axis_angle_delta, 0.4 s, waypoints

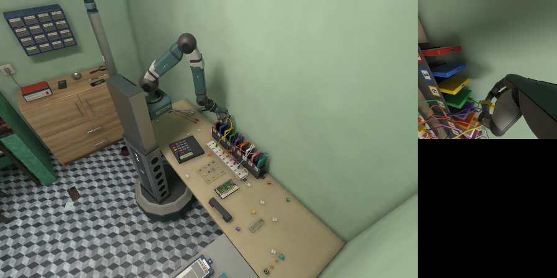R 348 -387 254, -12 -66 -74, 99 -15 -3, 0, tips 18 37 107, 19 59 108, 7 45 63. Base. Camera -541 -1028 1249, 51 46 -73, 68 -73 1

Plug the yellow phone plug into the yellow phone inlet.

position: 3.7 -0.5 -5.9; rotation: -0.15 0.00 0.99 2.7; gripper: 0.0; thumb: 0.2 2.3 -1.7; index: 0.4 -2.2 -1.6; middle: 0.0 -0.1 0.0
base: 0.0 0.0 0.0
